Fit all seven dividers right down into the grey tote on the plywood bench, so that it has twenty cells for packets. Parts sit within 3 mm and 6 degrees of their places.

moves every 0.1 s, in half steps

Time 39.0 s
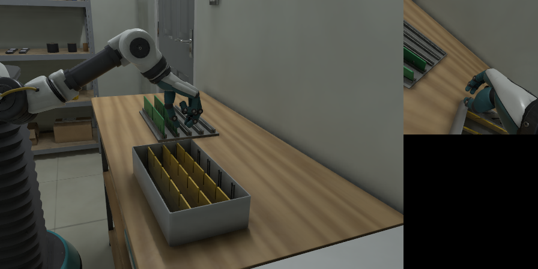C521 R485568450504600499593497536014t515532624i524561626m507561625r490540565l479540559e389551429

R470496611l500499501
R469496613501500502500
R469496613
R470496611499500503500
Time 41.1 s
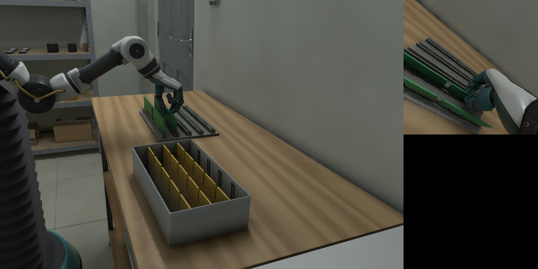C521 R471577504500600500593500536005t516536624i524556625m507557625r490540566l479539560e378559479

Rt499503500i500496500m500495500
Rt500503500i500495500m500495500
Rt501500500i500499500m500499500
Rt501505498i499499499m499498498r500500499l500500499
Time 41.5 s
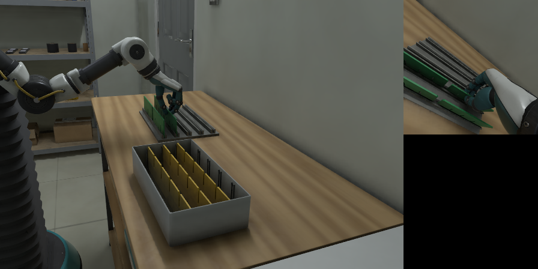C521 R471578504500600500593500536001t515537625i524552626m507553626r490540566l479539560e378560479

R497494502t501510496i498497498m499497497r500500497l501500497
R497482502t501513495i498495498m499495497
R498466501t501511496r500500497l501501497
R498444501t501510497r500500497l501501497
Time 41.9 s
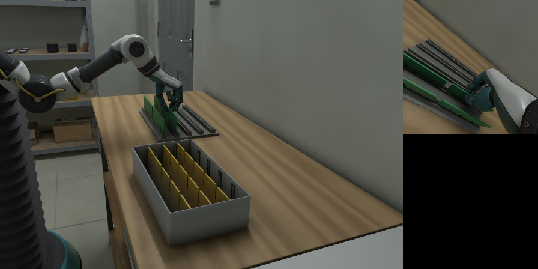C521 R471575504500600500593500536000t515539623i523553625m506553625r490540563l479539557e378559480

R497428499
R498422501r500500497l500500498
R497434502498500501500r500501497l500500498
R497456502
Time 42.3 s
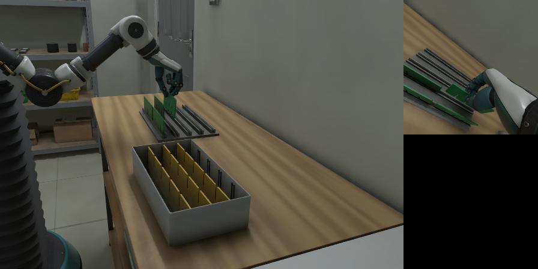C521 R471562504500600500593500535000t515539624i523553625m506553625r490540559l479540554e383554482

Rr500501497l500501498
hold
hold
R501490480499510498500t500510497r499501499l500501499
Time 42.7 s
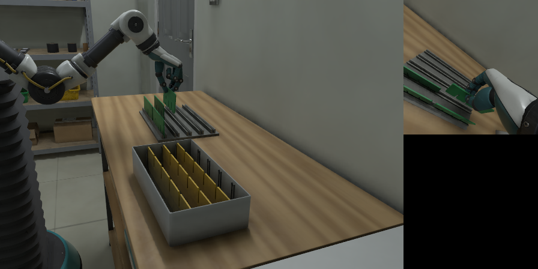C521 R471559504500600500593500536000t515539624i523553625m506553625r490541557l479541552e384553482

R505484461499522498500
R507480445499532498500
R509480437497536499500
R508486432496538498500
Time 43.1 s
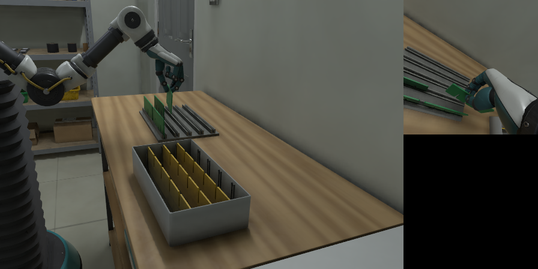C521 R473557494500600499599500517000t515539624i523553625m506553625r490542556l478541551e385554479

R509492434496538498500
R509496437497538499500
R509496437497538499500
R509496434496540498500
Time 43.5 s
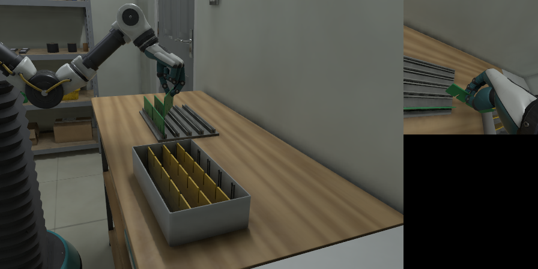C521 R475556481501600497599499490000t515539624i523553625m506553625r490542556l478541551e387554473

R508496435494538499500
R509496437496538501500
R509496437497538499500
R509496434496540498500
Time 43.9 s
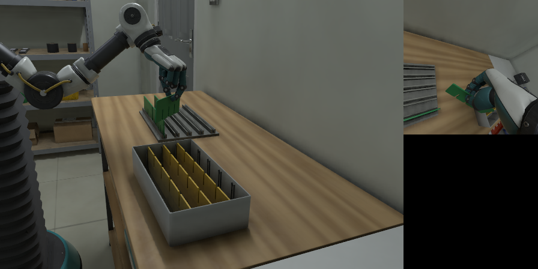C521 R477556467500600495593498463000t515539624i523553625m506553625r490542556l478541551e390553467

R508496435496538498500
R509494437496538498500
R509494437496538498500
R511496436496540498500
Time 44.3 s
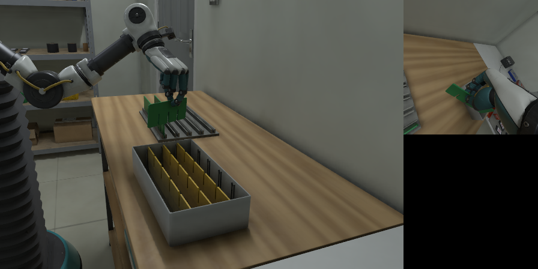C521 R480556454499600493580496440000t515539624i523553625m506553625r490542556l478541551e393551462

R509498434497538499500
R510500431497538499500
R510504424496538498500
R513508417496536498500
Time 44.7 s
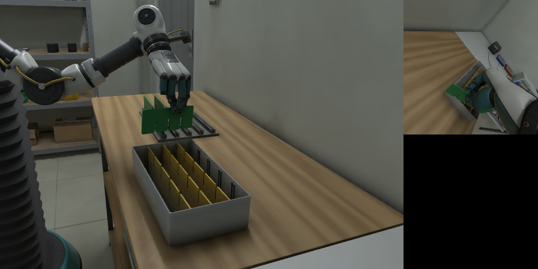C521 R482557439498600491560494421000t515539624i523553625m506553625r490542556l478541551e397547456

R513512415497534499500
R511510429497528499500
R505508449497520499500
R501502476499512498500
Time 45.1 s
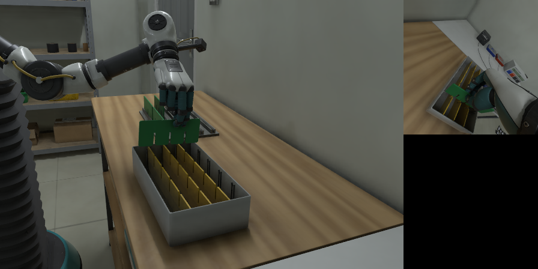C521 R485560424496599490543493410000t515539624i523553625m506553625r490542556l478541551e401543449

R498498494499504498500
hold
Rt499509496i499494497r500501499
hold
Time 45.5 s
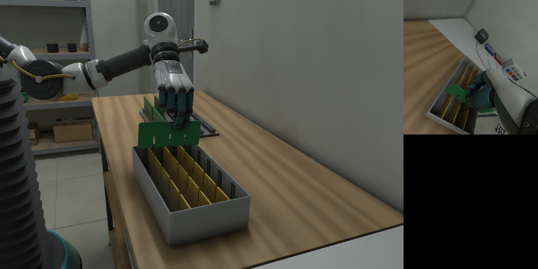C521 R485560423497599490542492409000t514539624i523553625m506553625r490542556l478541551e401543449

R498498501
R499504503
R499508503498502501500
R498510504
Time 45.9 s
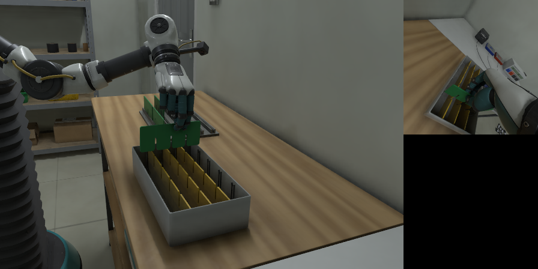C521 R485561423496599490541492409000t514539623i523552624m506553625r490543556l478542551e401543449

R499508503500500500500
R501508504
R499508503501500497500
R497510502501500494500
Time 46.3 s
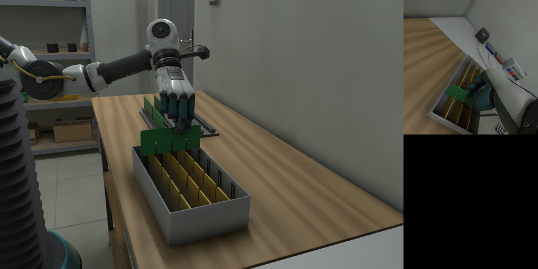C521 R486564424497599490541492409000t513539623i523552624m506553625r490543556l478542551e401543450

R493514500505500492500
R492518498505500490500t502510497i499496499m500495498
R492520498505500490500
R493526500
